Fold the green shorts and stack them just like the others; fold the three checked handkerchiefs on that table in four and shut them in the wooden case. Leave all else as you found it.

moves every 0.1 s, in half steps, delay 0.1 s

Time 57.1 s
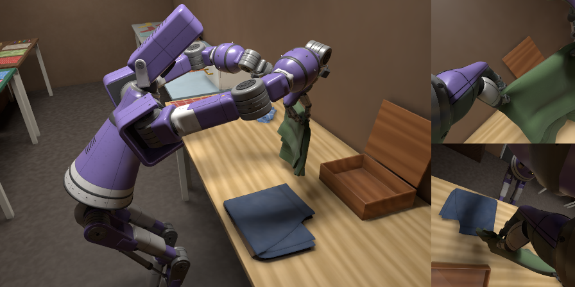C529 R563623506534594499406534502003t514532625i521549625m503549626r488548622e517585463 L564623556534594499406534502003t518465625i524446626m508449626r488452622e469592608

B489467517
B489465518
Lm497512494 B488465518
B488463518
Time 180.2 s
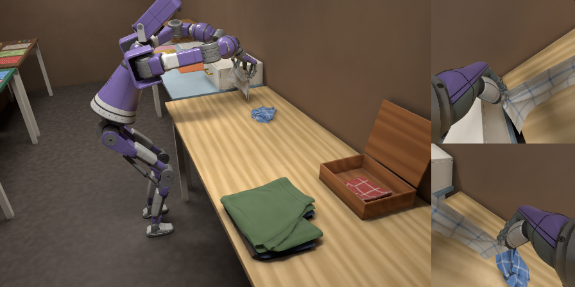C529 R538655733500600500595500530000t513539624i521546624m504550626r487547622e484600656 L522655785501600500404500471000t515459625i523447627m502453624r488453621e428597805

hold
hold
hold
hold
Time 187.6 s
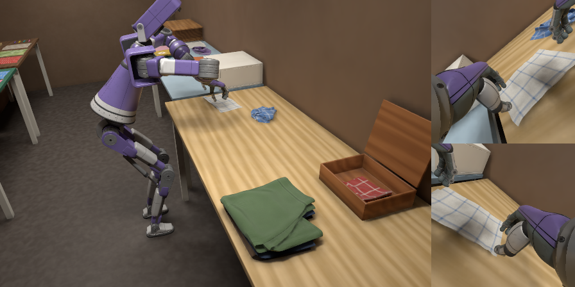C529 R492682717509599504590490543038t515520625i521573625m504574625r487574622e482613634 L477682766510599501402510484038t515480624i521427625m504427625r488426621e406610819

hold
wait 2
R499508504498502502500 L496508499501498504500
R497516508497504506500 L493516495499494508500
R498526514496508513500 L491526491498492512500
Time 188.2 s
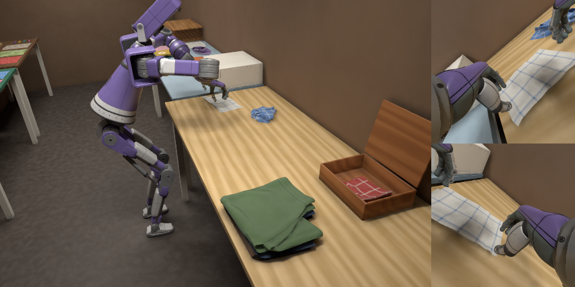C529 R491683717508600503590491542038t515520625i521573625m504574625r487574622e483614635 L476683766508600502402508483038t515480624i521427625m504427625r488426621e407610819

R498532516494510517500 L488532487496490517500e529502488
R496534519492512519500 L489536489495488521500e532500486
R498536516493512521500 L491536491495488521500
R499536510494510517500 L491536493494490519500
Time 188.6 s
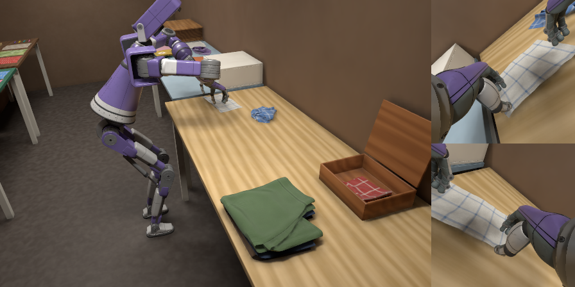C529 R490690721495600498594506534038t515520625i521573625m504574625r487574622e484617643 L473690763495600498403494475038t515480624i521427625m504427625r488426621e413611816

R501534504496508513500e501512520 L493532495496492513500
R498528502497504506500 L496526497499496506500
R498520500 L496522499
R498512498 L498512500
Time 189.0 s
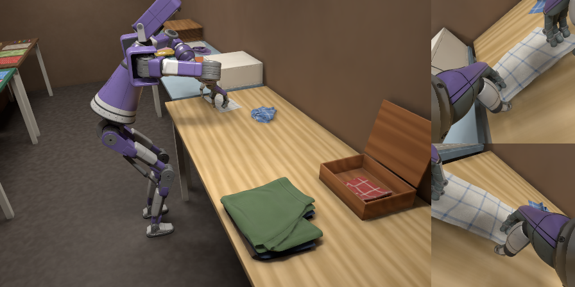C529 R490697722486599496594514530038t515520625i521573625m504574625r487574622e484620646 L471697762487599496405486471038t515480624i521427625m504427625r488426621e416614815

R500504500 L498504500
hold
hold
R498500498 L496500499
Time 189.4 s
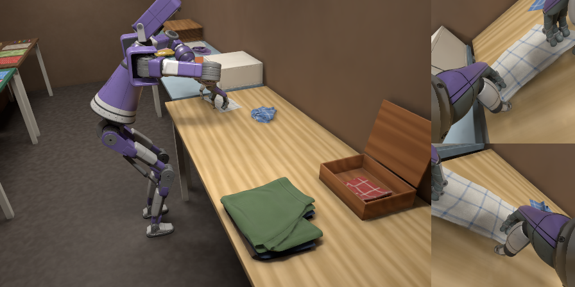C529 R490698722487599496594514530038t515520625i521573625m504574625r487574622e484620646 L471698762487599496405486471038t515480624i521427625m504427625r488426621e416614815

R496500499 L494500497
R494500499 L489500495
R492500497 L485500496
R490500497 L483500494
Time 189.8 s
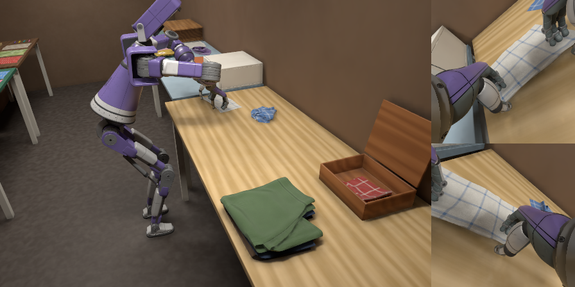C529 R489698721487599496594514530038t515520625i521573625m504574625r487574622e484620645 L469698761487599496405486471038t515480624i521427625m504427625r488426621e415615815

R492500497 L483500494
R492500497 L483500496
R492500497 L483500494
R494500497 L485500496
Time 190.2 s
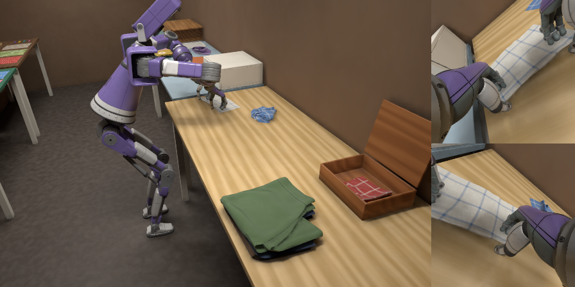C529 R487698721487599496594514530038t515520625i521573625m504574625r487574622e484621645 L465698760487599496405486471038t515480624i521427625m504427625r488426621e414616816

R496500499 L490500497
hold
R498500500
hold
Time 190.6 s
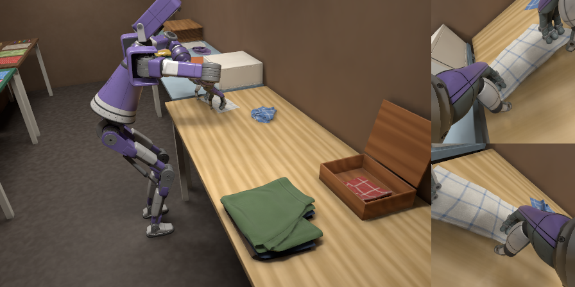C529 R486698720487599496594514530038t515520625i521573625m504574625r487574622e484621645 L464698760487599496405486471038t515480624i521427625m504427625r488426621e413616816

hold
R500490500500494498500 L502490500500506498500e500486500
R500480500501486496500 L504480499501512496500e495478505
R498472500503476496500 L506472503501516496500e485482508
R496470499503470496500 L510470503501522496500e479484511
